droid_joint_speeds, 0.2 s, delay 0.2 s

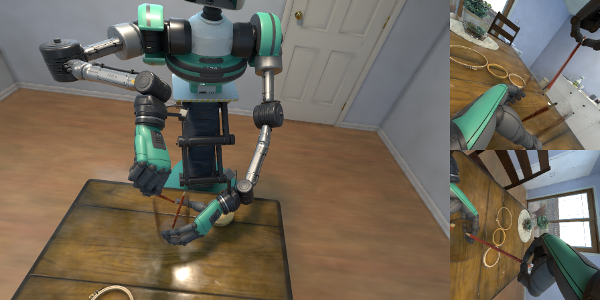R joints 95 50 -81 102 44 -73 12, 627 -229 266, 30 -54 -79, 86 50 -1, 0, tips 18 36 106, 19 53 108, 6 44 67, -10 41 60, -21 40 55. L joints 52 0 -45 46 108 -41 -7, 582 -163 78, -33 -89 -31, -94 35 1, 94, tips 15 11 123, 21 -98 125, 4 -99 125, -13 -97 122, -27 -96 107. Torso joints 238. Camera 967 -151 688, -72 21 -67, 19 98 11

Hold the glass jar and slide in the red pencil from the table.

[-0.24, -0.22, -0.26, 0.11, -0.70, -0.20, 0.36, 1.00, -0.005, -0.005, 0.005, 0.000, 0.000, 0.000, 0.000, 0.000, 0.000, 0.000, 0.000, 0.000, 0.000, 0.000, 0.000, -0.01, 0.01, -0.01, 0.02, 0.00, 0.00, 0.02, 0.17, 0.000, 0.000, 0.000, 0.000, 0.000, 0.000, 0.000, 0.000, 0.000, 0.000, 0.000, 0.000, 0.000, 0.000, 0.000, 0.000]
